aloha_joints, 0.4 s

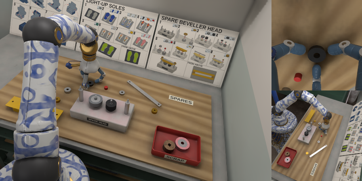R joints -24 41 -21 85 16 57 -4, 581 89 18, 0 0 -100, 100 4 0, 45, tips 0 -31 133, 27 15 133, -27 15 133. Torso joints 487. Base. Camera -146 -237 721, 73 10 -67, 25 -96 13
[-0.414, 0.720, -0.368, 1.485, 0.285, 0.993, -0.067, 0.32, 0.000, -0.031, 0.133, 0.027, 0.015, 0.133, -0.027, 0.015, 0.133, 0.487, 0.000, 0.000, 0.000]

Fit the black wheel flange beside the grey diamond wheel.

[-0.412, 0.729, -0.364, 1.490, 0.289, 0.978, -0.070, 0.31, 0.000, -0.029, 0.133, 0.025, 0.014, 0.133, -0.024, 0.014, 0.133, 0.487, 0.000, 0.000, 0.000]
